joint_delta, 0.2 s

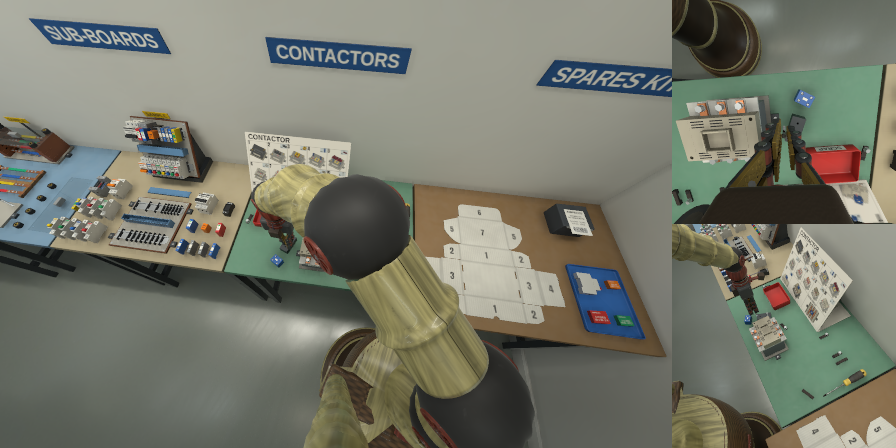R joints -65 19 33 86 0 41 -131, 279 535 142, 0 1 -100, -27 96 0, 8. Torso joints 261. Camera 33 228 933, 43 20 -88, 43 -90 0

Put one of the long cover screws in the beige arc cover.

R511432502557495513328499
